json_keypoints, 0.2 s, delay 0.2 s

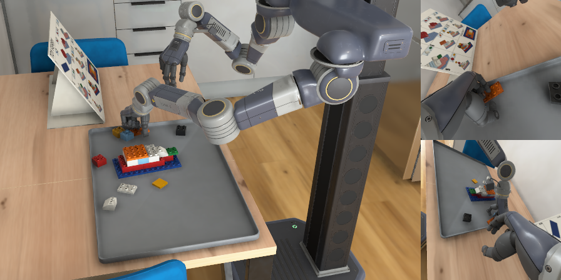R 382 -290 141, 0 0 -100, 70 71 0, 36, tips 15 21 124, 23 73 126, 6 72 126, -10 40 66, -21 39 60. L 525 -196 11, 0 0 -100, -31 95 0, 13, tips 17 -27 107, 17 -66 108, 6 -44 75, -10 -40 66, -21 -39 59. Base. Camera 663 1242 907, -21 -81 -54, -97 24 2
{"right": {"points": [382.3, -289.7, 261.1, 362.4, -309.9, 141.1, 402.2, -269.8, 141.1], "thumb": [15.2, 21.2, 124.5], "index": [23.2, 72.9, 125.6], "middle": [6.2, 72.4, 125.6], "ring": [-9.6, 40.1, 65.8], "little": [-21.3, 38.7, 59.7]}, "left": {"points": [524.7, -195.9, 131.4, 519.5, -180.6, 11.3, 529.7, -211.8, 11.4], "thumb": [17.0, -27.1, 106.8], "index": [17.3, -66.2, 107.6], "middle": [6.5, -43.7, 74.6], "ring": [-9.7, -40.1, 66.1], "little": [-21.5, -39.2, 59.4]}, "base": [0.0, 0.0, 0.000]}

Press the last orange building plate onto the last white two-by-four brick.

{"right": {"points": [382.2, -289.8, 261.0, 362.4, -309.9, 141.0, 402.1, -269.9, 141.0], "thumb": [15.1, 21.4, 124.5], "index": [23.5, 73.2, 125.9], "middle": [6.1, 72.3, 125.6], "ring": [-9.6, 40.1, 65.4], "little": [-21.2, 38.6, 59.5]}, "left": {"points": [522.4, -193.7, 126.5, 517.3, -178.3, 6.5, 527.5, -209.6, 6.6], "thumb": [17.0, -26.8, 106.6], "index": [17.1, -66.3, 107.6], "middle": [6.4, -43.7, 74.7], "ring": [-9.8, -40.5, 66.1], "little": [-20.8, -39.1, 59.5]}}
